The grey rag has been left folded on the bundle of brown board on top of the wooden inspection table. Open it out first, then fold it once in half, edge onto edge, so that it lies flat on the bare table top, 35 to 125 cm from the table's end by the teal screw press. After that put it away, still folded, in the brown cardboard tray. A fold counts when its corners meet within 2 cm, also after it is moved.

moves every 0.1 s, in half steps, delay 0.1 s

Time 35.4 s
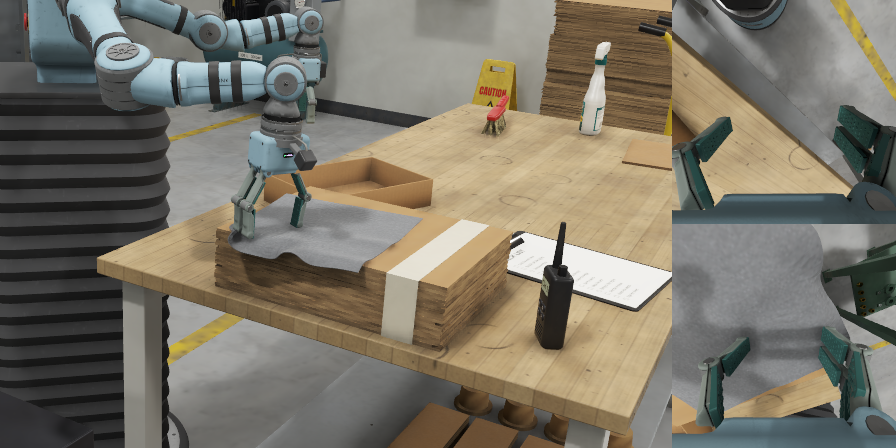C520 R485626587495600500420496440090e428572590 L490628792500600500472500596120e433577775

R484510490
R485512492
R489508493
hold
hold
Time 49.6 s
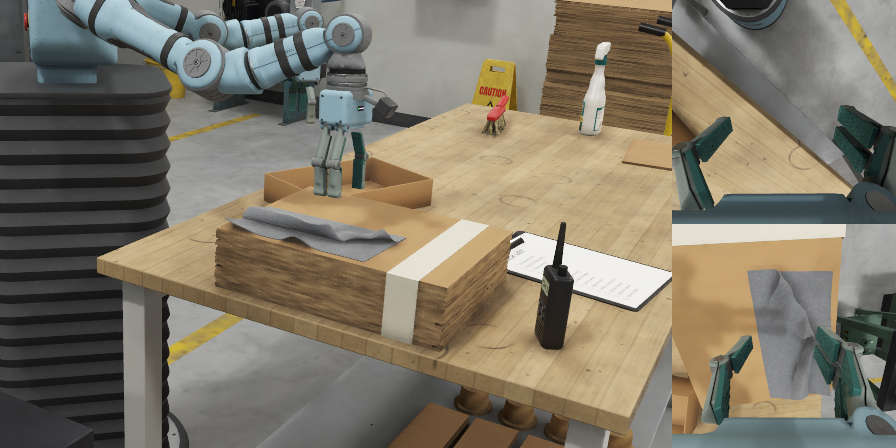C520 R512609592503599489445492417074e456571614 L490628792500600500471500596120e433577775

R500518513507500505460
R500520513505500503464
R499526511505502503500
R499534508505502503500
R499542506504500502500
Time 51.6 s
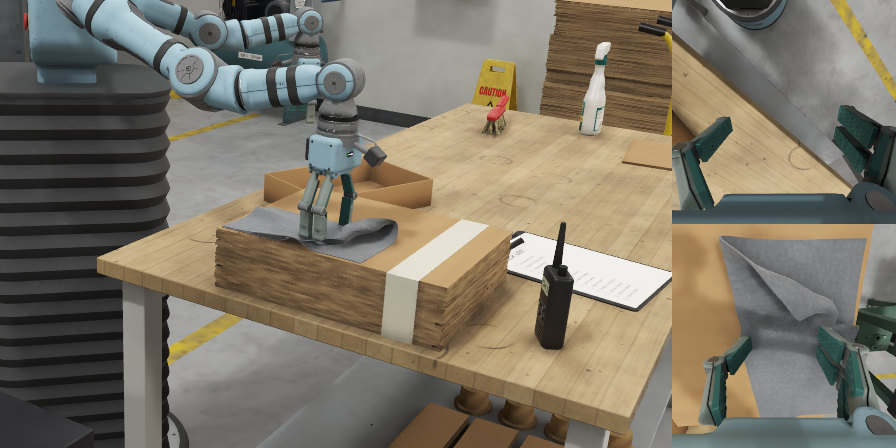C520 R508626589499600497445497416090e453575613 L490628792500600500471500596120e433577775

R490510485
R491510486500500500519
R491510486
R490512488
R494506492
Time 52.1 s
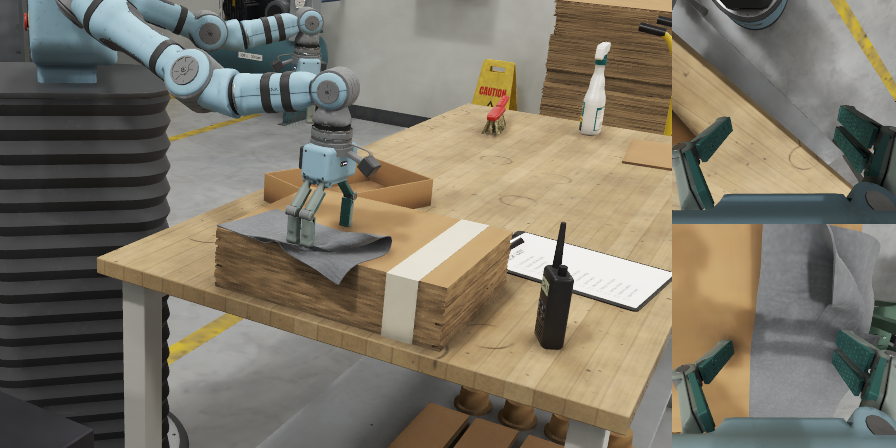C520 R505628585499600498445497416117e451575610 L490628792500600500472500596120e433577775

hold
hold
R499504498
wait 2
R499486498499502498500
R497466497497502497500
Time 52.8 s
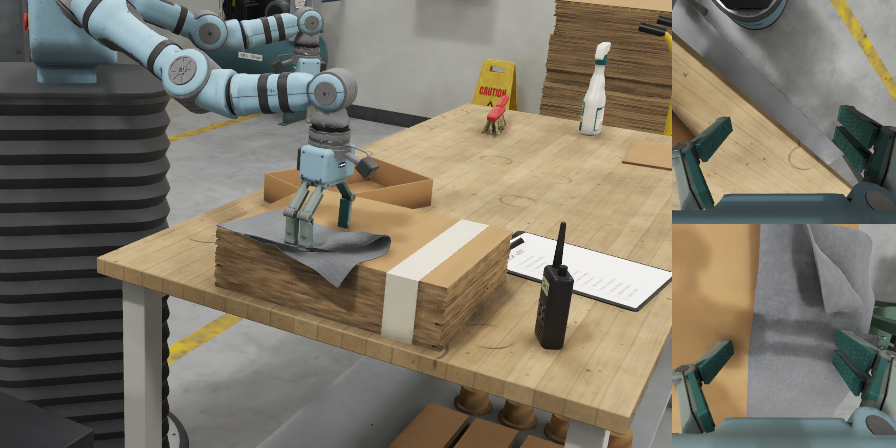C520 R505628584499600498445497416117e451575610 L490628792500600500471500596120e433577775

R495442497496508493500
R490424498495514491500
R483416496494522489500
R481422495494526489503
R483436496494522492500
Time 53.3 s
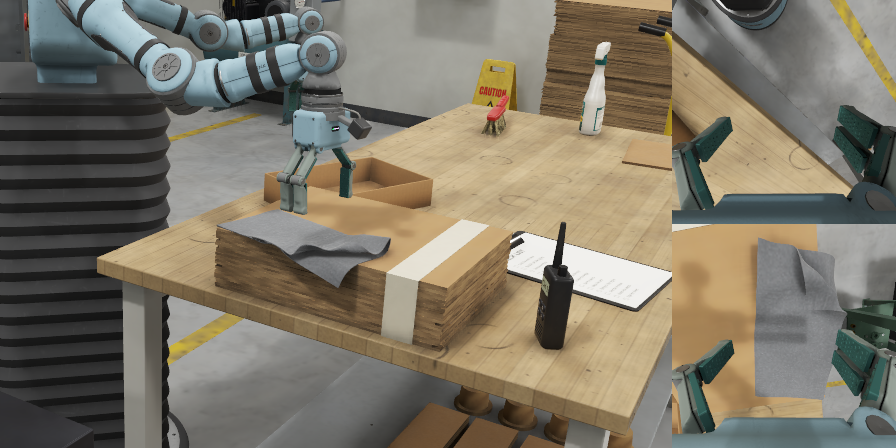C520 R503613583506600492436498423117e445574603 L490628792500600500472500596120e433577775

R488454495495516494500
R493474498497510497500
R497492500
hold
hold
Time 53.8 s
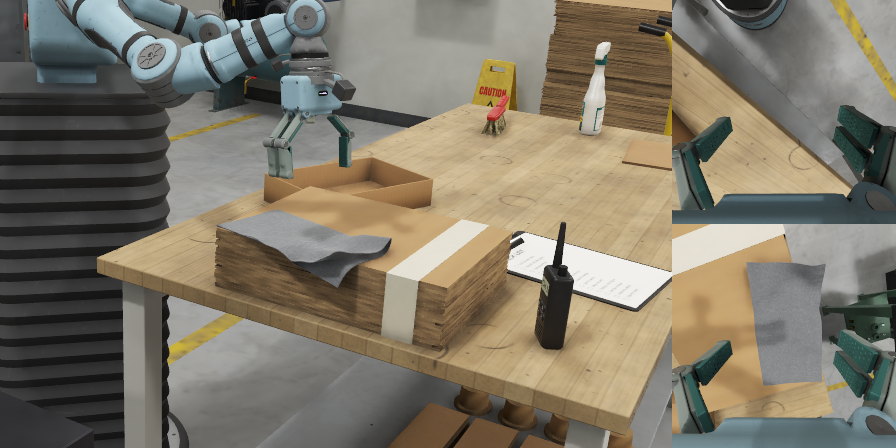C520 R500602583510599487427498432120e441571598 L490628792500600500471500596120e433577775

hold
hold
hold
hold
hold
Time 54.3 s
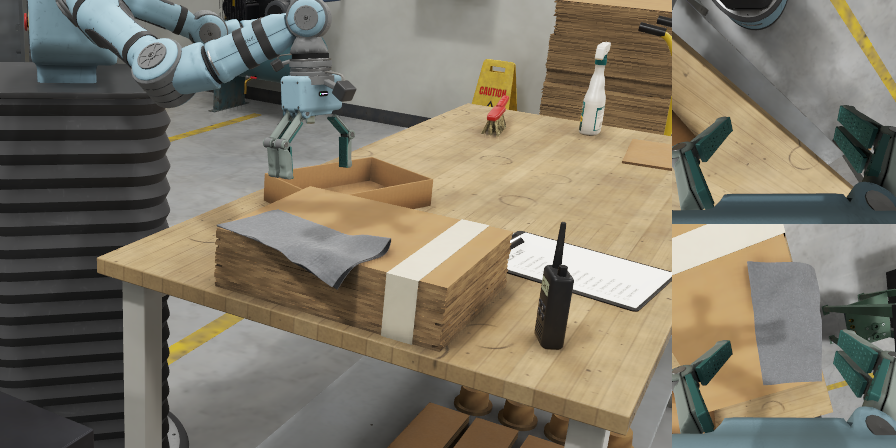C520 R500602583509599487427498432120e441571598 L490628792500600500471500596120e433577775

hold
hold
R500500500500502500500
R500504500503516500500
R500510500504528499496
R500512500504534499500
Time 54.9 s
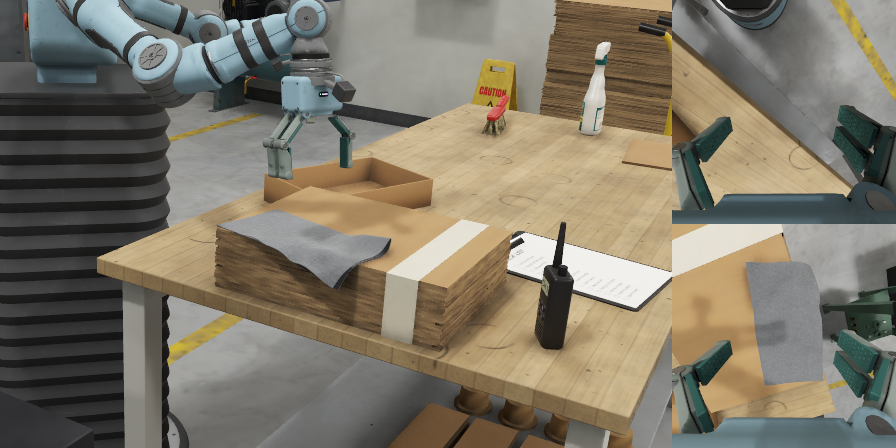C520 R501602583509599487425498433120e442571599 L490628792500600500471500596120e433577775

R499514498504536499495
R500512500503536500500
R498512501503536500500
R498512501504536499500
R500512500504534499496
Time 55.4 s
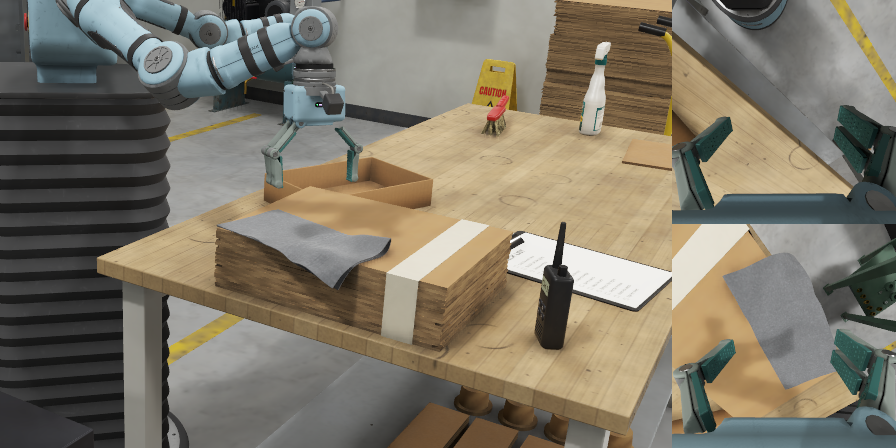C520 R501606582506599489408501461115e443572600 L490628792500600500471500596120e433577775

R500512500503534500500
R500512500503536500500
R499512498503536500500
R498512501504534499496
R498512501504534499500
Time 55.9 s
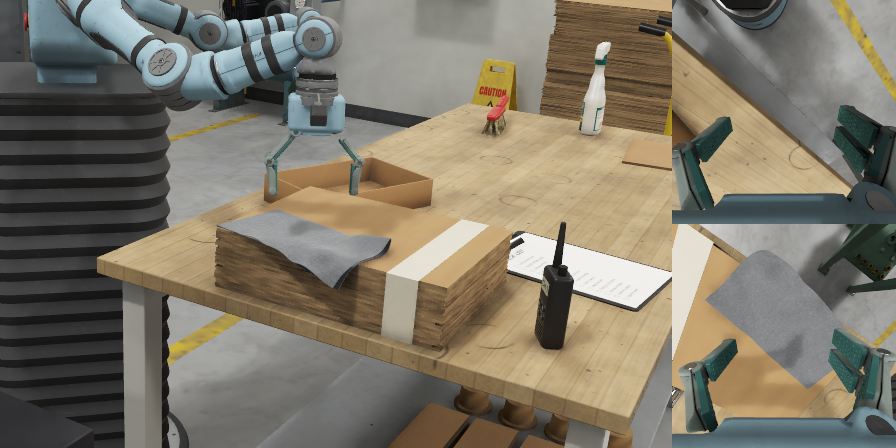C520 R501610582502600492400502498111e445573602 L490628792500600500471500596120e433577775

R499512498503534500500
R500512500503536500500
R500512500504536499497
R499512498504536499500
R499512498504534499500
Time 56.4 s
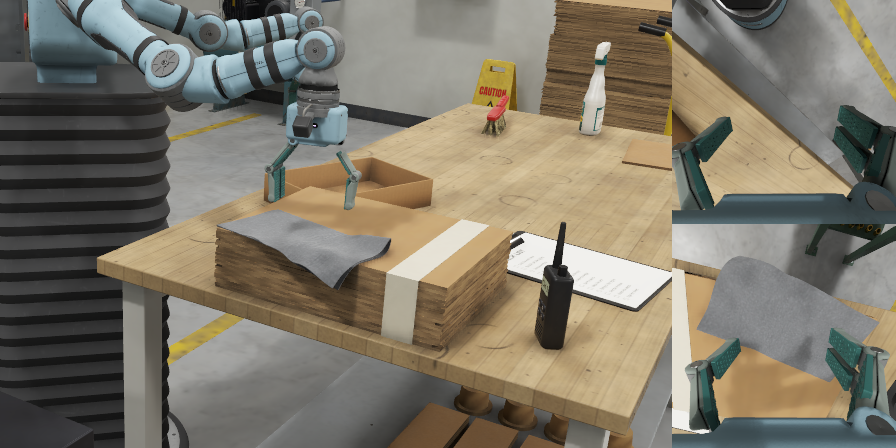C520 R500613582500600495404502528105e445573603 L490628792500600500471500596120e433577775

R500512500504534499500
R500514500506534501496
R498522501504532502500
R498530501503530500500
R500538500502520499500
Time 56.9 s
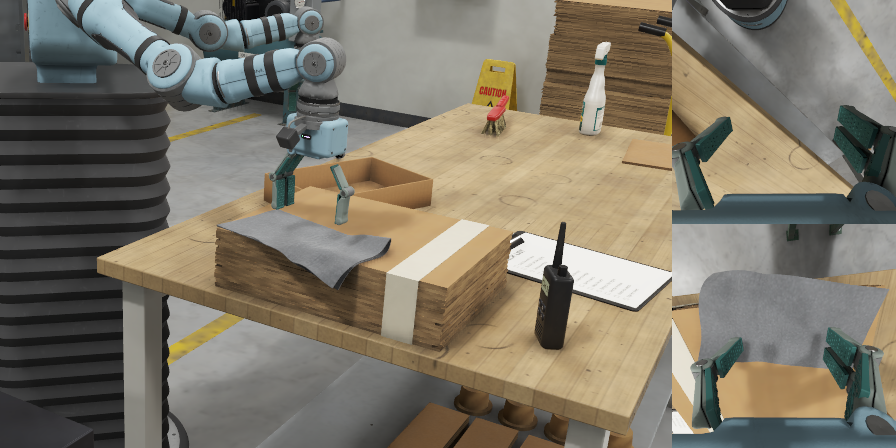C520 R500618582499600500420499560100e446573603 L490628792500600500471500596120e433577775

R499542498499510498500
R499536498
R500524500
R500510500500500500500
R498508501
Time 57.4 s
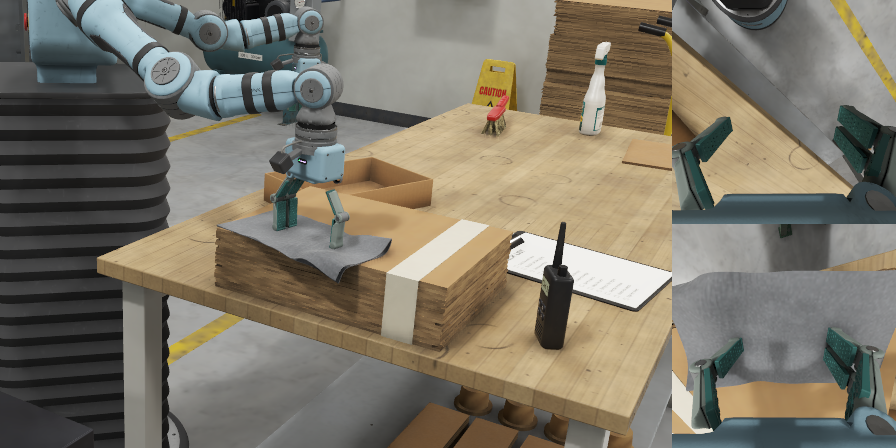C520 R500627582500600500427500568101e445576604 L490628792500600500471500596120e433577775

hold
hold
hold
R505508506
R513508513
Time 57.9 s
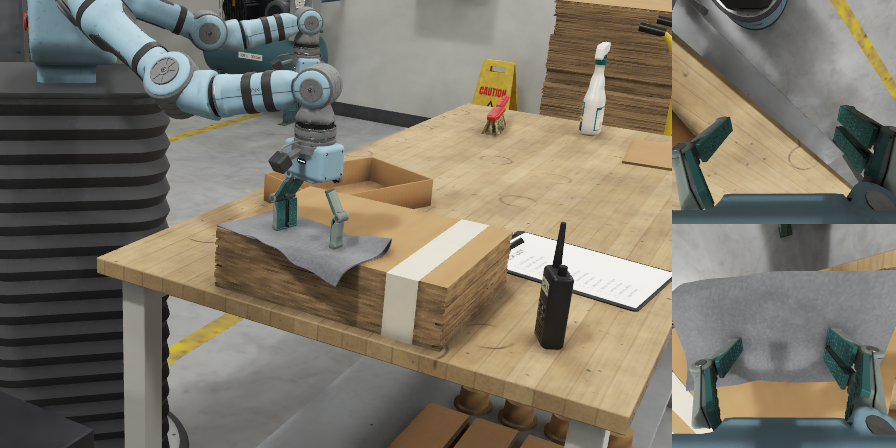C520 R500626582500600500427500568100e445577604 L490628792500600500471500596120e433577775

R519508520
R526508528
R531508534500502500500
R535508539500506500500
R536508537500510500500
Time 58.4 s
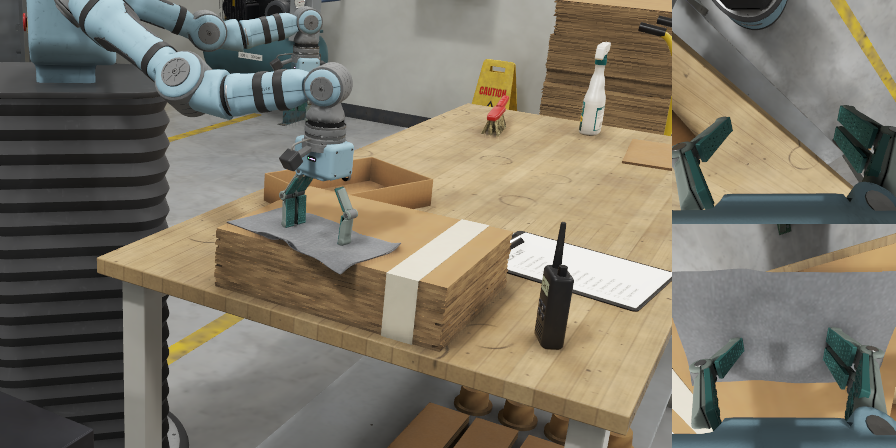C520 R504627587500600500427500569100e449576609 L490627792500600500471500596120e433577775

R535508536500516500500
R531508534500520500500
R528508531500526500500
R526508525499530498500
R524508522499534498500
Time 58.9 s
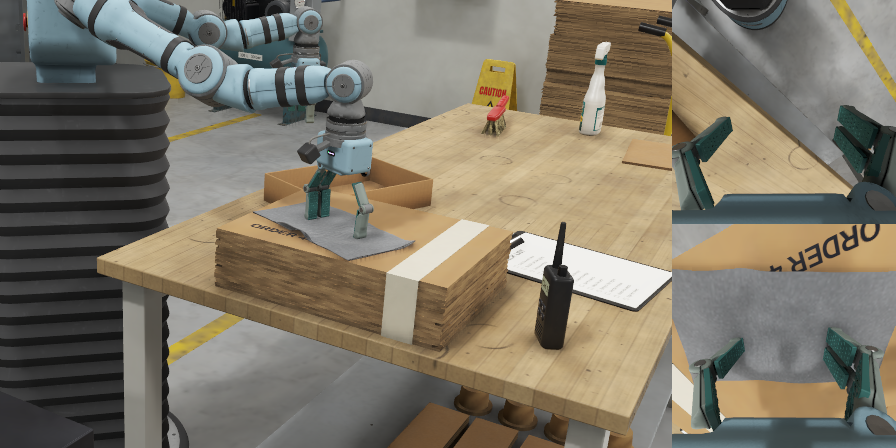C520 R511627596499600500438499578100e457574617 L490627792500600500471500596120e433577775

R520508517500536500500
R514508514500536500500
R512508511500538500500
R509508508500540500500
R504508505500538500500
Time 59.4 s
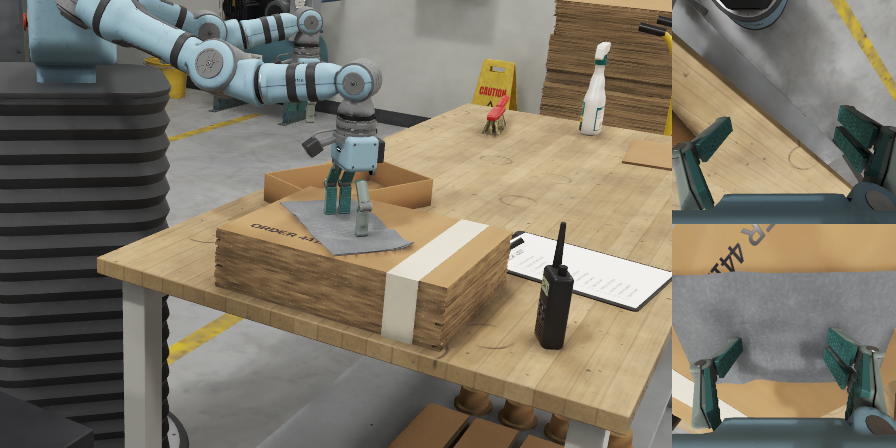C520 R516627600500600500470500595101e460572621 L490627792500600500471500596120e433577775

R501508502501538502500
R502508499501538502500
R502508499500538500500
R500508500500538500500
R500508500498540501500
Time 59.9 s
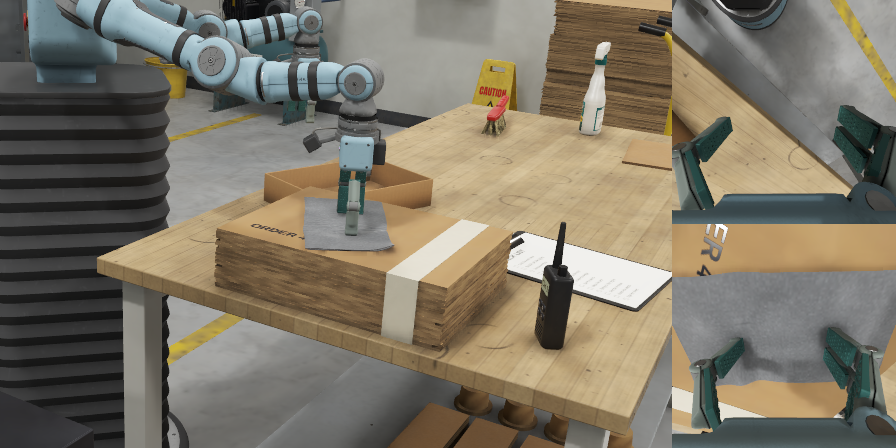C520 R516627601500600501500499600100e460571622 L490627792500600500471500596120e433577775

R502508499500540503500
R502508499501538502500
R502508499498536501500
R500506497498530501500
R499502498498520501500
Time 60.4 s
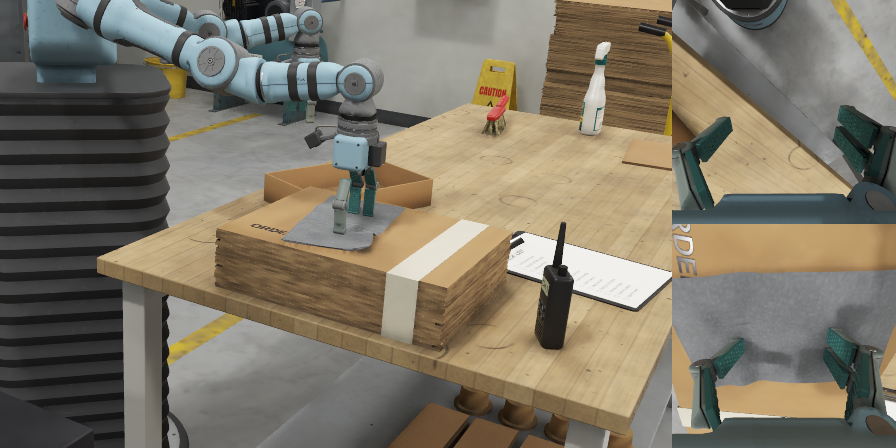C520 R517627601500600500537499593100e460571622 L490628792500600500472500596120e433577775

R499496498
R502484499500502503500
R503466500500500503507
R507448512
R514434523500500500515
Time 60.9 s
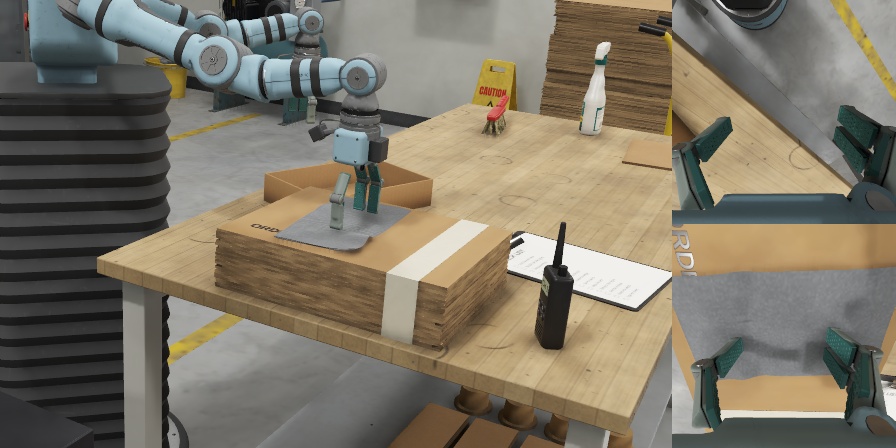C520 R517623601499600500545500589101e461569622 L490628792500600500471500596120e433577775

R519434529
R521438529500500497506
R520450525
R515464518500500497500
R506482511
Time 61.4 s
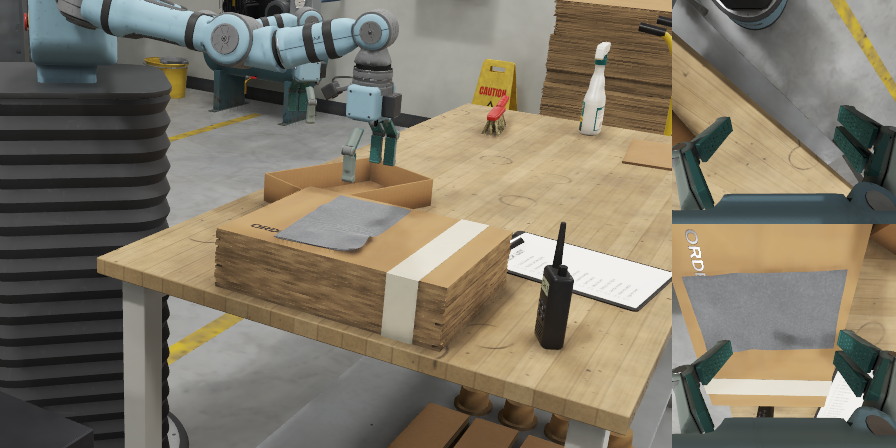C520 R522607608501600500545499589120e465559627 L490628792500600500471500596120e433577775

hold
hold
R499500498
hold
hold
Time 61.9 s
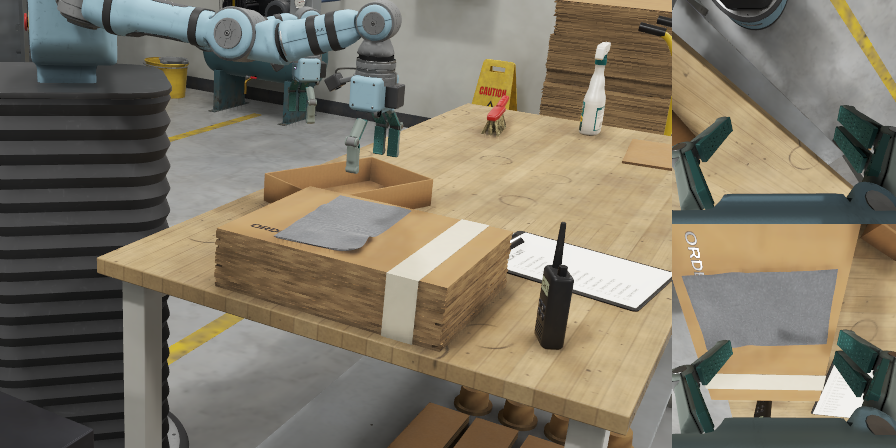C520 R523605609502600500545499589120e466558627 L490628792500600500472500596120e433577775

R498508517498500501488
R498518533497500503467
R497526547498498504500
R498528557500498503460
R496530558
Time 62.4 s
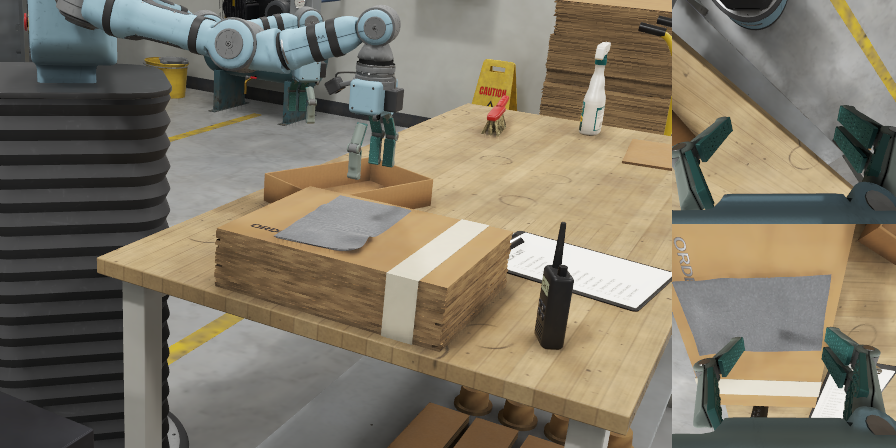C520 R522608615500600499545501589087e466564630 L490628792500600500471500596120e433577775

R494534559500498500482
R495540551500496500500
R495546538500498497500
R497544521
R499540508500500497500
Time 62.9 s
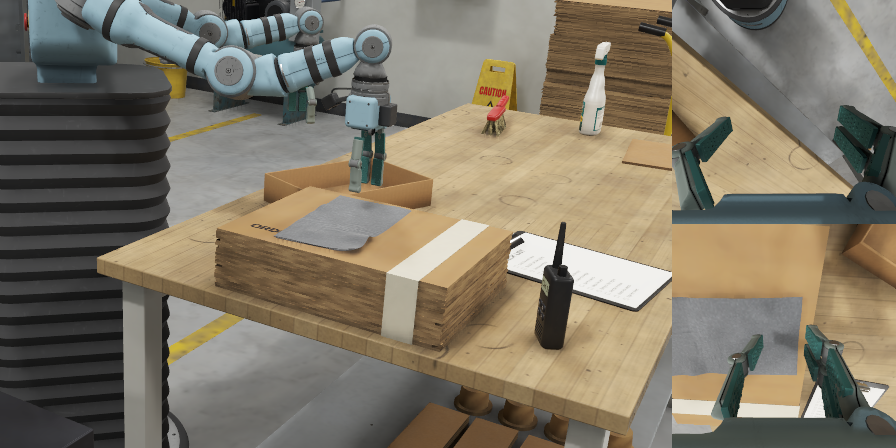C520 R522617628500600498543502590053e463577635 L490628792500600500471500596120e433577775

R498532501
R498526501
R500512500
hold
R500510500500500500500
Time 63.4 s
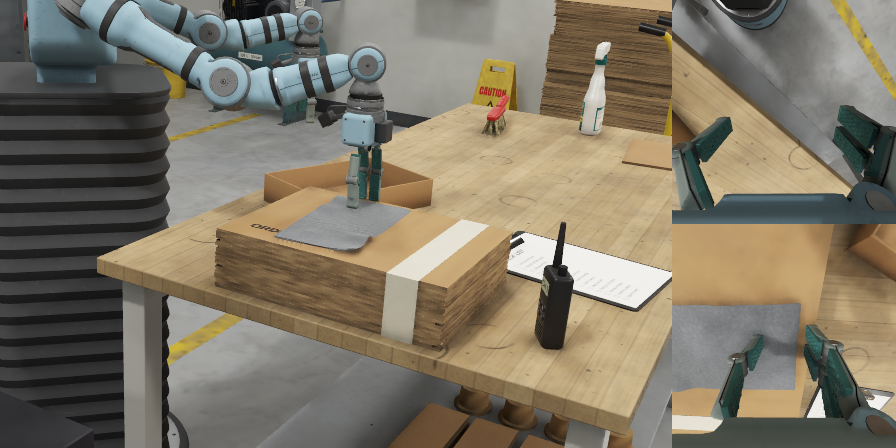C520 R521624630502600497543502590054e462581636 L490627792500600500472500596120e433577775

hold
hold
R500510497500500500492
R498510494500500500486
R496510493
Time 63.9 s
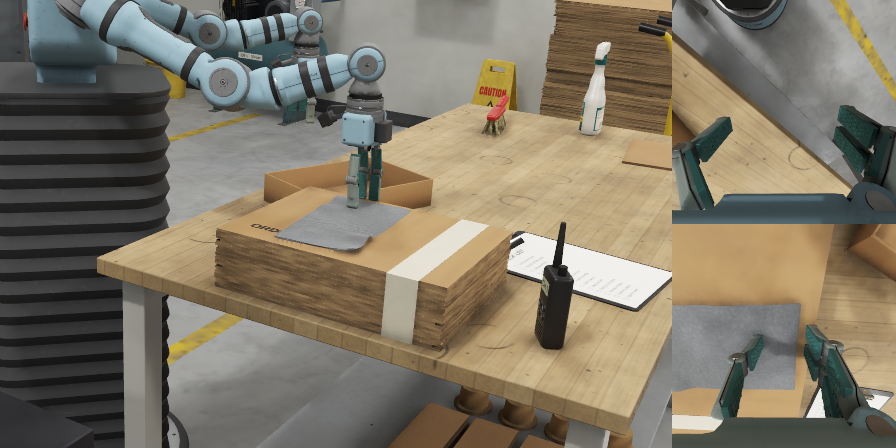C520 R521624630503600497543502590052e462581636 L490628792500600500471500596120e433577775

R498512494501500502490
R498512491501500502490
R498512494500500500490
R498512494
R499512493501500502490
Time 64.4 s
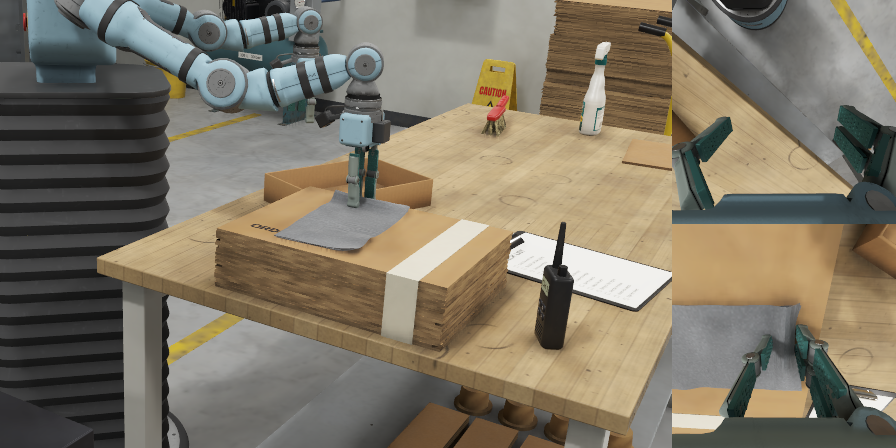C520 R520624628503600496543503590027e461582634 L490627792500600500471500596120e433577775

R499512493
R499512493503500500493
R498512491
R499512493500500500495
R498512491
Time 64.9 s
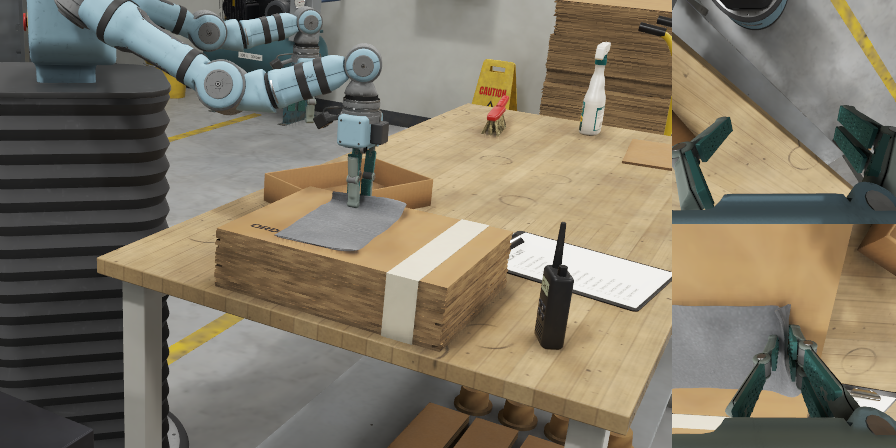C520 R519624626502600496543502590012e460582633 L490627792500600500471500596120e433577775

R497512490501500502495
R495514488501500502495
R495514488
hold
hold
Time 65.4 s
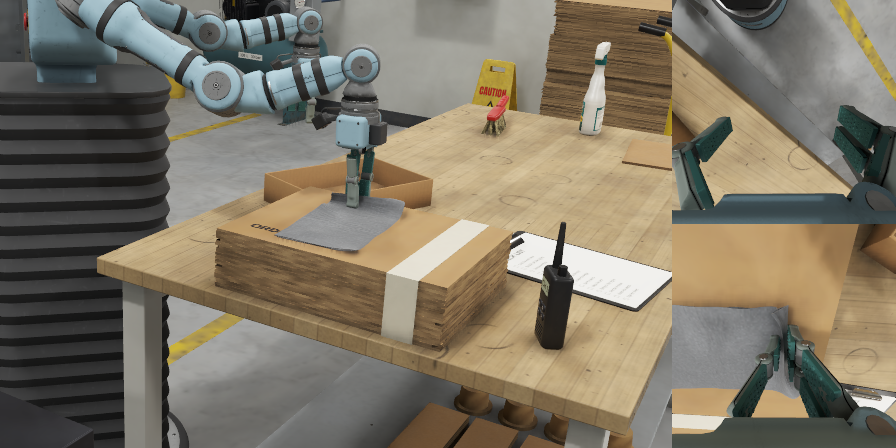C520 R519624625503600496543502590008e460583631 L490628792500600500471500596120e433577775

hold
R500500490502500506500
R498484486506500511500
R498468486507500512500
R498454491507502512500
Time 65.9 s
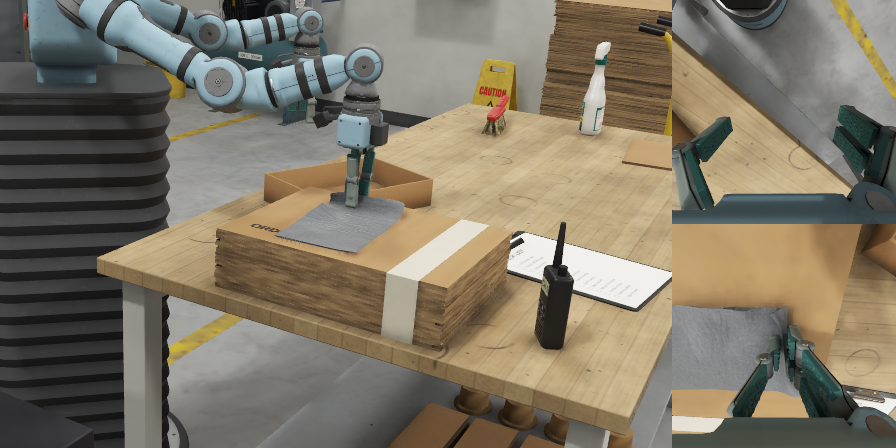C520 R518623623499600499543502590007e461579631 L490628792500600500472500596120e433577775

R498446494508502509500
R496444495508500509500
R496452495506500508500
R498462494507500505500
R499478496
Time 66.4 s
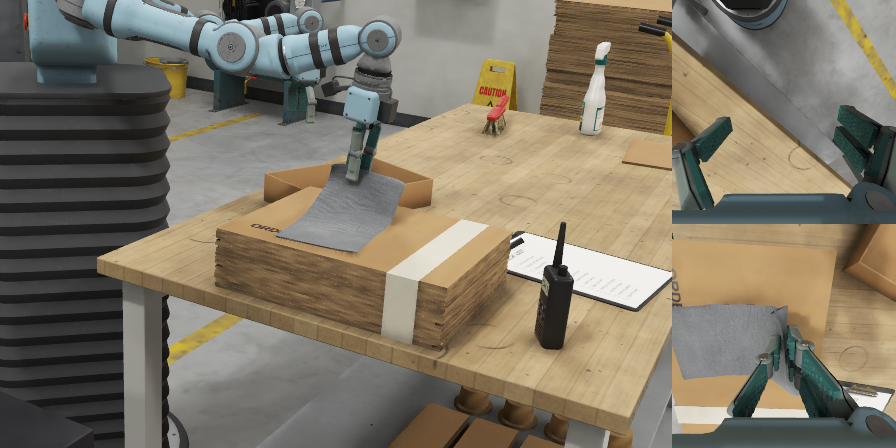C520 R518610621489599506544499590007e466564632 L490628792500600500471500596120e433577775

hold
hold
hold
hold
R506484508497504500500
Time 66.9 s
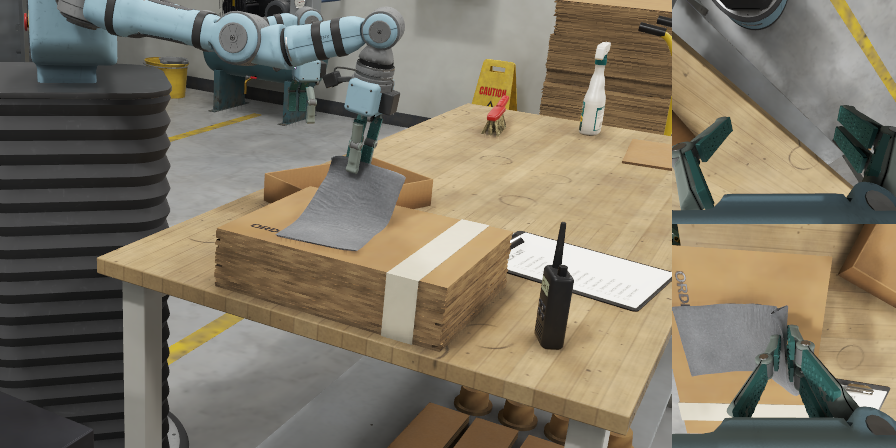C520 R518608621488599508544498590007e467560632 L490628792500600500471500596120e433577775

R510466515497506500500
R514452523497510500500
R516446528496512498500
R516444531495512497500
R516446531495512494500
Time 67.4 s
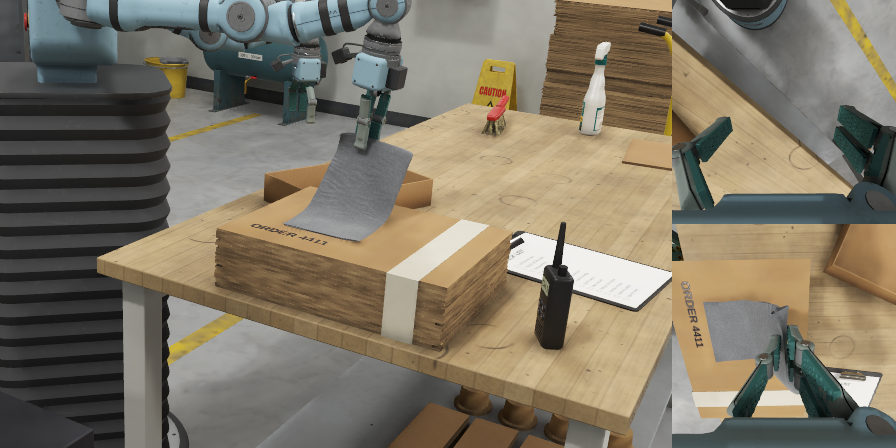C520 R521597626490599506551500586007e469551636 L490628792500600500472500596120e433577775

R515446534495512494500
R512452537496512495500
R511458538496514495500
R510462541496514495500
R509464542497512497500
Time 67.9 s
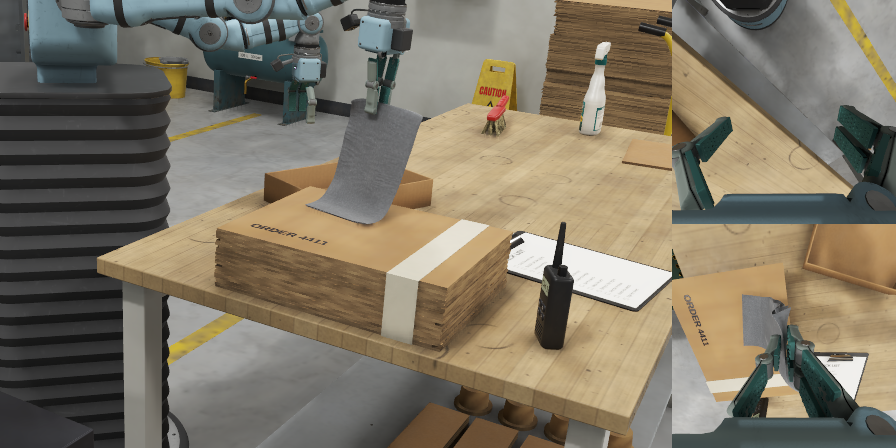C520 R525584636496600502561501579007e470544643 L490628792500600500471500596120e433577775

R508468540497512497500
R509470542496514495500
R507472543495514494500
R507472543496514493500
R506474545498512494500
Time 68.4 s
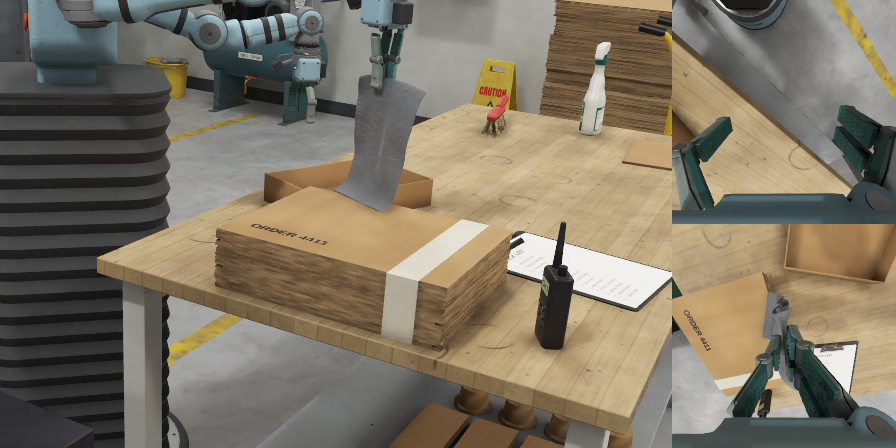C520 R527575648501600498570501572007e470537650 L490628792500600500471500596120e433577775

R505476540498510494500
R504478533498510494500
R503488519
R499496506
R500498500
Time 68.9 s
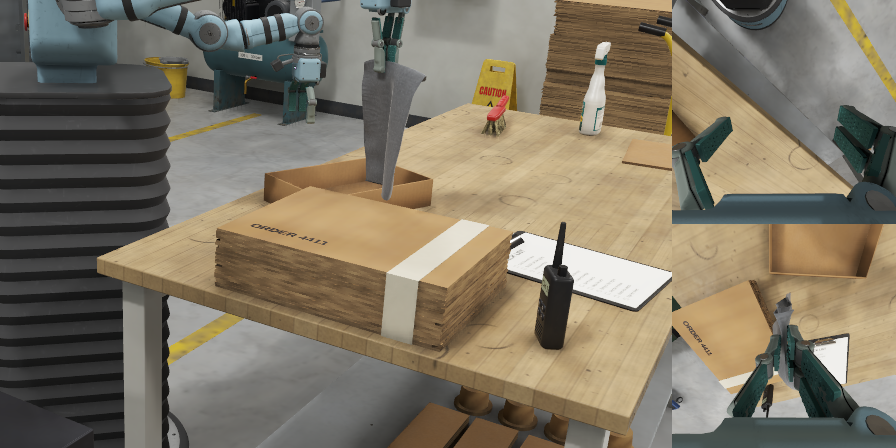C520 R528570656504600496575499566007e469534656 L490628792500600500472500596120e433577775

R500500497500502500500
hold
R498500501
hold
hold
